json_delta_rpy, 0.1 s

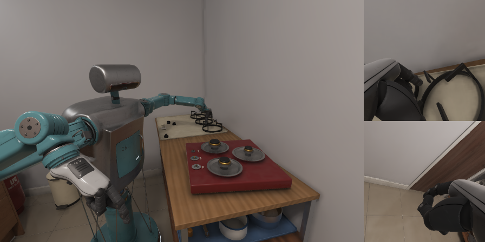R 403 -440 233, 0 0 -100, 99 -17 0, 0, tips 32 78 95, 29 110 121, 5 40 64. L 440 717 109, 5 18 -98, -25 -95 -18, 70, tips 15 12 123, 16 -104 124, 6 -43 77. Base. Camera 683 -660 529, -32 90 -29, 95 32 -5

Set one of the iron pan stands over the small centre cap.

{"left": {"position": {"x": -0.1, "y": -0.1, "z": -5.0}, "rotation": {"roll": 0.0, "pitch": 0.0, "yaw": -0.3}, "grip": 0.66, "thumb": {"thumb_x": 0.0, "thumb_y": -4.2, "thumb_z": 0.4}, "index": {"index_x": 0.1, "index_y": 5.3, "index_z": 0.6}}}
